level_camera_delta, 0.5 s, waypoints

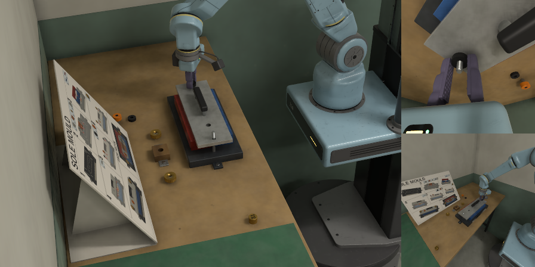R -75 1029 1546, -1 100 0, -29 -1 -96, 21. Base. Camera 1106, -3 62 79, 100 4 0

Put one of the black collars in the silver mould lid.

R500501500500500500511 B500500500
